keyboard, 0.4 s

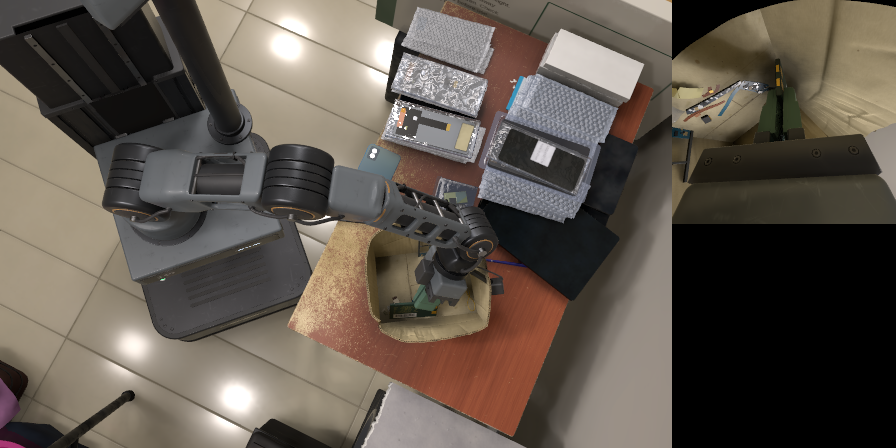R 166 1244 109, -34 77 -54, 7 -55 -83, 4. Camera 1296, 0 98 20, 100 0 0

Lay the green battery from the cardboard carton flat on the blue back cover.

> r76 w16 q2 x4
